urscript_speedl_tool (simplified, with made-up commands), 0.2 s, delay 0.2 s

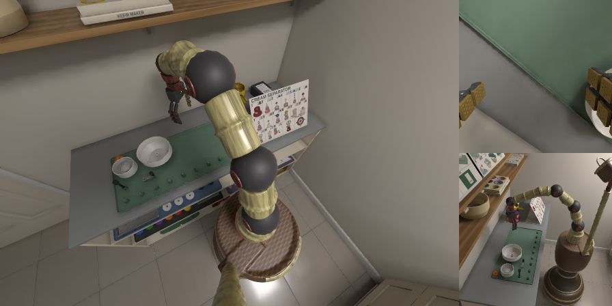R -255 621 645, 1 100 0, -31 1 -95, 128. Base. Camera 817, 0 85 53, 100 0 0

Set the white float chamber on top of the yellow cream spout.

speedl(in_tool([-0.133, 0.195, 0.037, 0.00, 0.00, 0.00]), a=5)
rq_move(8)
set_base([0.000, 0.000, 0.00])
